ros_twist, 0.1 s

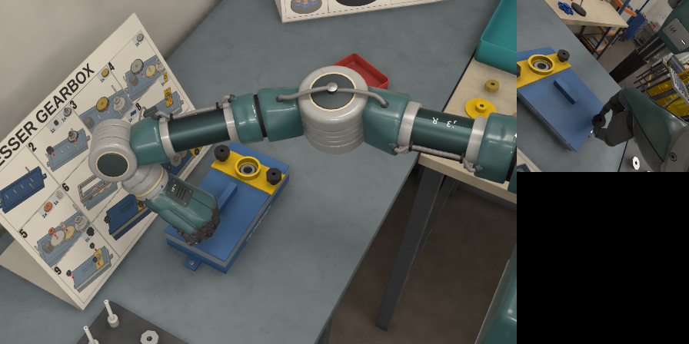R 565 6 83, 0 1 -100, -96 -27 0, 12, tips 15 27 124, 15 64 125, 7 45 63, -10 43 56, -22 42 51. Base. Camera 171 486 1043, 30 -53 -79, -87 -50 0

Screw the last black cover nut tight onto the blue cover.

twist: {linear: {x: 0.004, y: -0.002, z: -0.020}, angular: {x: 0.00, y: 0.00, z: 0.00}}
gripper: {position: 0.000}
thumb: {thumb_x: 0.000, thumb_y: 0.000, thumb_z: 0.000}
index: {index_x: 0.000, index_y: 0.000, index_z: 0.000}
middle: {middle_x: 0.000, middle_y: 0.000, middle_z: 0.000}
ring: {ring_x: 0.000, ring_y: 0.000, ring_z: 0.000}
little: {little_x: 0.000, little_y: 0.000, little_z: 0.000}
cmd_vel: {linear: {x: 0.000, y: 0.000}, angular: {z: 0.00}}
